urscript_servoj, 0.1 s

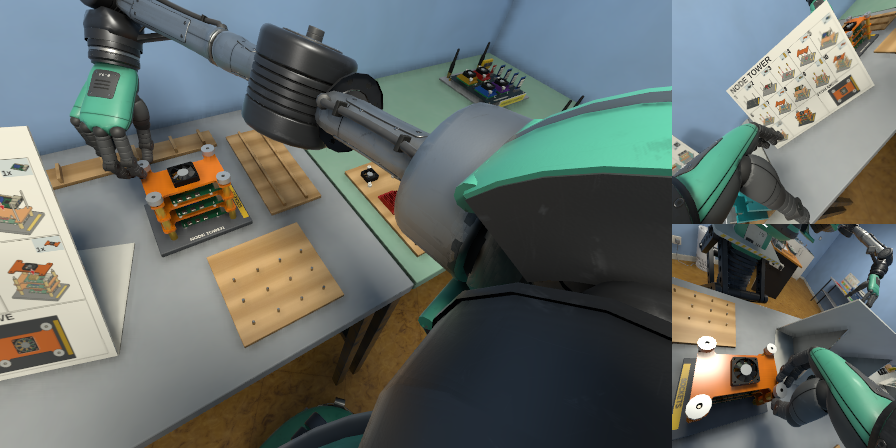R joints 87 12 -63 26 98 -109 -112, 582 -144 121, -2 2 -100, -64 77 3, 23, tips 15 28 125, 23 66 125, 6 66 125, -10 39 65, -21 39 59. L joints 59 116 -50 126 116 -48 -17, 383 372 213, 0 0 -100, -88 48 0, 96, tips 15 12 123, 21 -106 124, 4 -106 125, -13 -107 122, -28 -104 102. Torso joints 237. Base. Head -46 46. Camera 112 -57 483, 38 -50 -78, -71 -70 10
servoj([1.5239, 0.2123, -1.0916, 0.4558, 1.7178, -1.8990, -1.9527]) # right
rq_move(194) # right
set_thumb([0.015, 0.028, 0.125]) # right
set_index([0.023, 0.066, 0.125]) # right
set_middle([0.006, 0.066, 0.125]) # right
set_ring([-0.010, 0.039, 0.065]) # right
set_little([-0.021, 0.039, 0.059]) # right
servoj([1.0287, 2.0228, -0.8783, 2.2078, 2.0159, -0.8395, -0.3038]) # left
rq_move(0) # left
set_thumb([0.015, 0.012, 0.123]) # left
set_index([0.021, -0.106, 0.124]) # left
set_middle([0.004, -0.106, 0.125]) # left
set_ring([-0.013, -0.107, 0.122]) # left
set_little([-0.028, -0.104, 0.102]) # left
set_torso([0.237])
set_base([0.000, 0.000, 0.0000])
set_head([-0.7992, 0.8038])

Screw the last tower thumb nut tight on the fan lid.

servoj([1.5221, 0.2150, -1.0904, 0.4612, 1.7181, -1.8960, -1.9462]) # right
rq_move(212) # right
set_thumb([0.015, 0.031, 0.125]) # right
set_index([0.023, 0.063, 0.125]) # right
set_middle([0.006, 0.062, 0.125]) # right
set_ring([-0.010, 0.039, 0.066]) # right
set_base([0.000, 0.000, -0.0001])
